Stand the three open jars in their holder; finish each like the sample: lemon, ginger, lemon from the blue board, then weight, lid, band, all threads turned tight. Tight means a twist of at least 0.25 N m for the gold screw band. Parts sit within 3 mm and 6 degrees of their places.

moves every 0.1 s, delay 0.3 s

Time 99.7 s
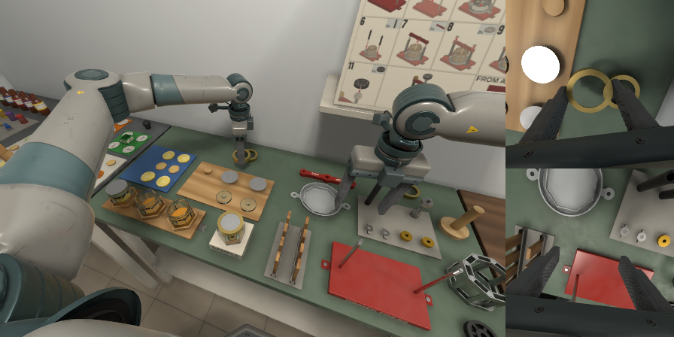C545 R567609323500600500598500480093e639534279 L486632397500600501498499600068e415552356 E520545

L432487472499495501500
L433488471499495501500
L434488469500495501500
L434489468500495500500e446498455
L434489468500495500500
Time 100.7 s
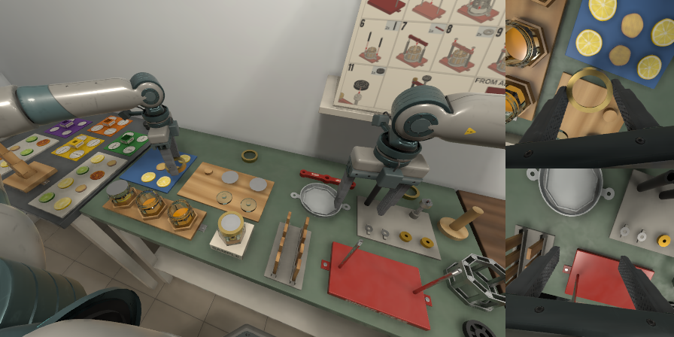C545 R567610323500600500598500480093e639534280 L431624375500600501483499598068e365549325 E520545

L437496466500495500500
L442499469500495500500
L449502473500495501500e481509453
L462506480499496501500e488508466
L474508486499496501500e493507478
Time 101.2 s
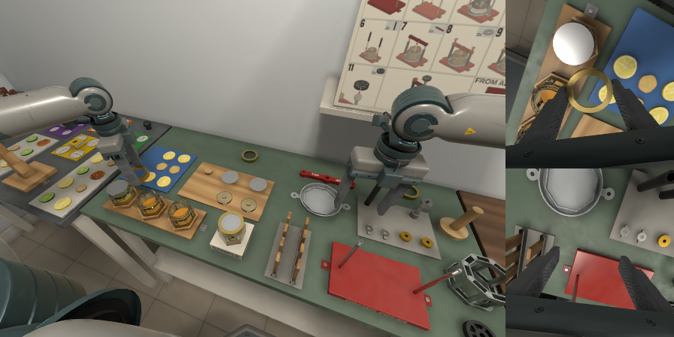C545 R567610324500600500598500480093e639535280 L405622362501600500475500597068e349552300 E520545

L486507492
hold
hold
hold
L501498499501500500500
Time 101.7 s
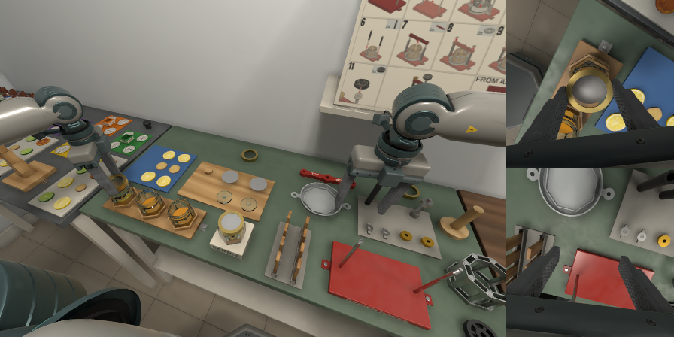C545 R567609324500600500598500480093e639534280 L391624355500600500470500595068e343555286 E520545

hold
hold
L501500499
L501501499
L501503499
L501504499
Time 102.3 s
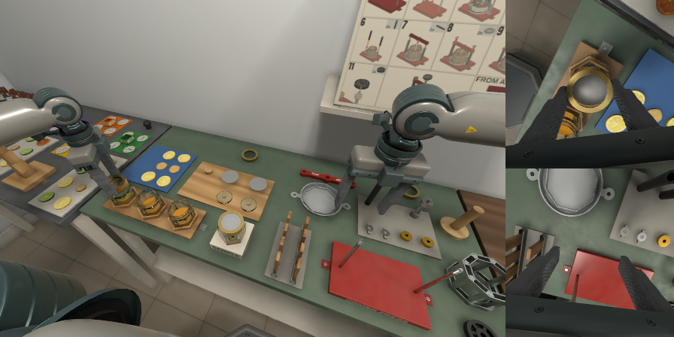C545 R567610324500600500598500480093e639534280 L391624355500600500469500595068e343555285 E520545

L501504499
L501504499
L500504499
L500505499
L500504499
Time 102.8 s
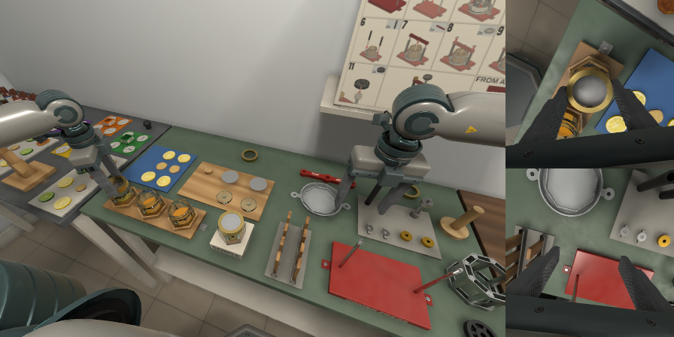C545 R567610324500600500598500480093e639534280 L391626355500600500469500595068e343555285 E520545

L500499499
hold
hold
hold
hold
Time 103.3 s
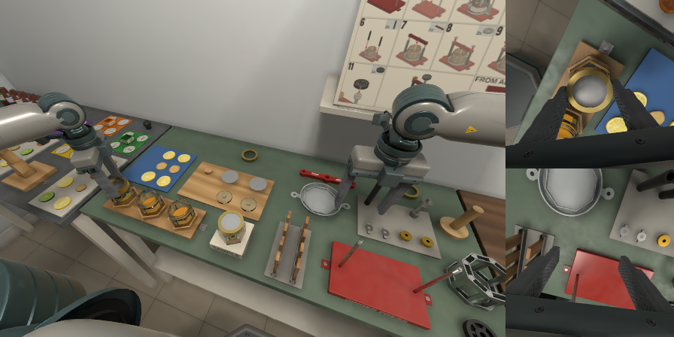C545 R567610324500600500598500480093e639534280 L391627356500600500469500595068e343555286 E520545

hold
L500499499500523500500
L500499499500547500500
L500500499501565500500
L500500499501571500500
L500500499501573500500
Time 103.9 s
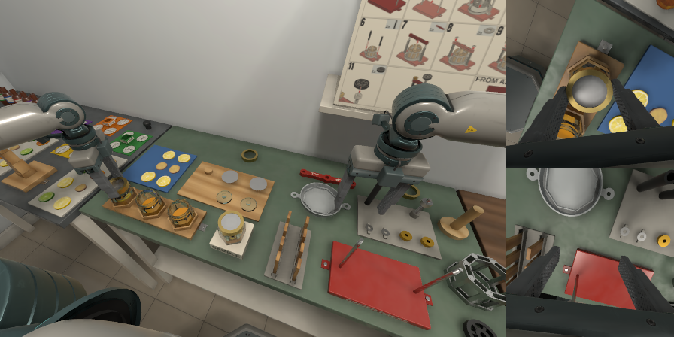C545 R567610324500600500598500480093e639534280 L391627355500600500481500598068e343555285 E520545

L500500500500574500500
L501500500500574500500e502501503
L501500500500574500500
L501500500501574500500
L501500499501575500500
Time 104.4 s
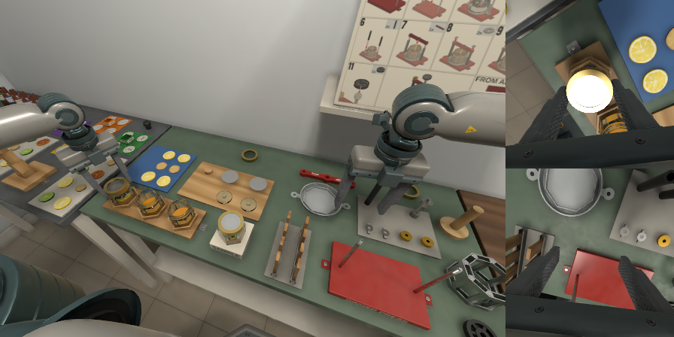C545 R567610324500600500598500480093e639534280 L391627355500600500572500569068e343554285 E520545

L501500499501574500500
Re500501501 L501500499500574500500e501502502
L501500500500574500500
L501500500500574500500
L501500499500575500500
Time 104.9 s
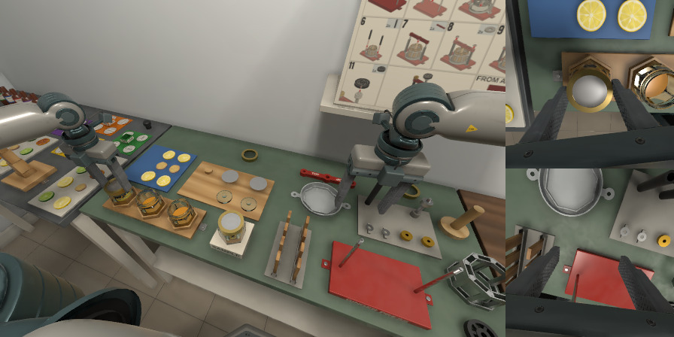C545 R567609324500600500598500480093e639534280 L391627355500600500596500472068e343553285 E520545

L501500499500574500500
L501500499500574500500
L501500499500574500500e502501502
L501500499500574500500
L501500499500574500500
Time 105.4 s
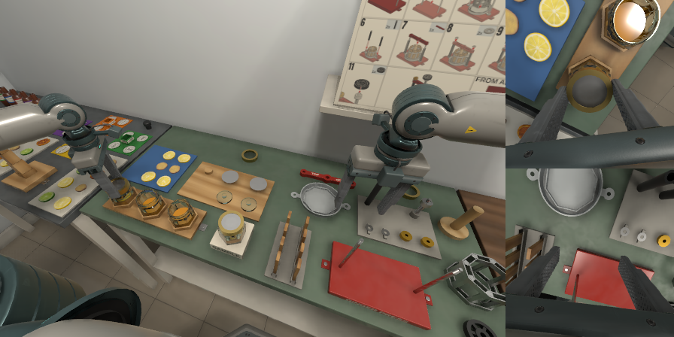C545 R567610324500600500598500480093e639535280 L391628355500600500524500403068e343554285 E520545

L501500499500574500500
L501500499500575500500
Re500501501 L501500499500575500500e501502502
L501500499500574500500
L501500499500574500500
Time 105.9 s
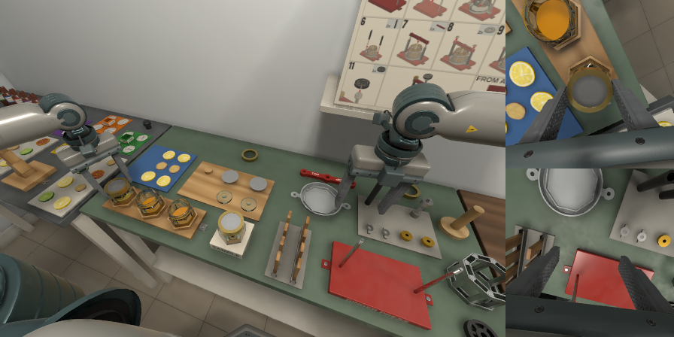C545 R567609324500600500598500480093e639534280 L391628355500600500428500431068e343554286 E520545

L500500499500570500500
L500499499500551500500
L500499499500529500500
hold
hold
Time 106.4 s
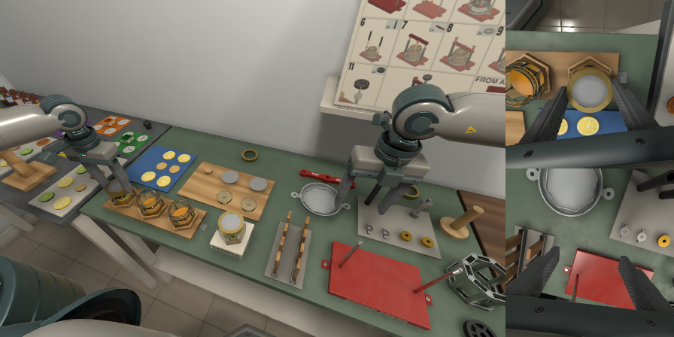C545 R567610324500600500598500480093e639535280 L391628355500600500403500526068e343554286 E520545

hold
hold
L500499499500500500511
hold
hold
hold
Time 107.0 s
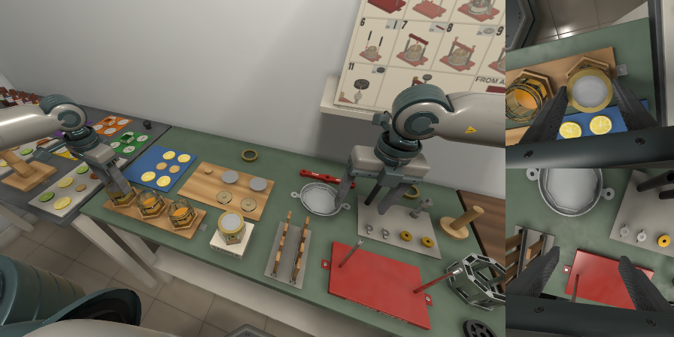C545 R567610324500600500598500480093e639535280 L391628355500600500409500541068e343554285 E520545

L501499498500487500500
L501499498500465500500
L501499499500444501500
L501498499500432501500e502502502
L501499499500428501500
